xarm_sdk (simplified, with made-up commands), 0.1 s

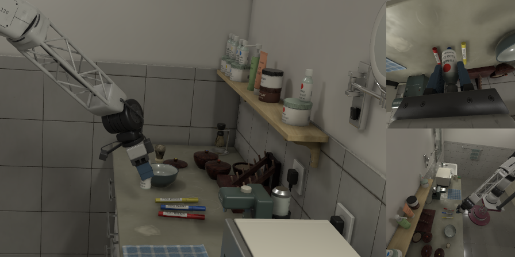R 710 466 119, 43 0 -91, 0 100 0, 30. Camera 546 -1101 713, 18 95 -27, 98 -16 9
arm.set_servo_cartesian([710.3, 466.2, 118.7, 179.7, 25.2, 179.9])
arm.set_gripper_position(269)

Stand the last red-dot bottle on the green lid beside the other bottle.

arm.set_servo_cartesian([719.3, 461.3, 170.7, 179.7, 25.2, 179.9])
arm.set_gripper_position(221)
